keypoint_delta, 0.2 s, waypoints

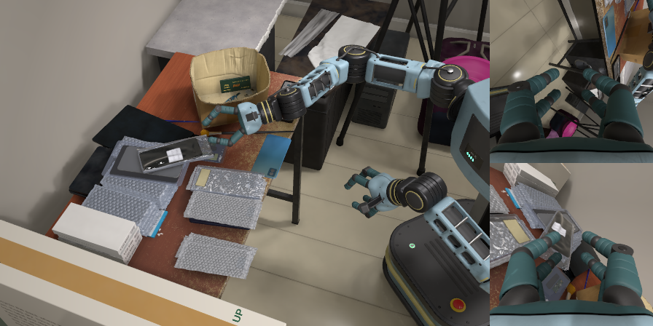R -140 1012 972, -96 17 -22, -28 -68 67, 30, tips 19 -23 131, 19 23 131, -19 23 131, -19 -23 131. L 224 1070 801, -47 69 54, -35 -72 61, 33, tips 19 24 131, 19 -25 131, -19 -25 131, -19 25 131. Camera 1127, -4 76 65, 100 5 0

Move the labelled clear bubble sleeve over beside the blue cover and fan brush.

R511504504498502509502497490i500500500m500500500r500500500 L492503496487462511478467529t500499499i500501499m500501499r500499499
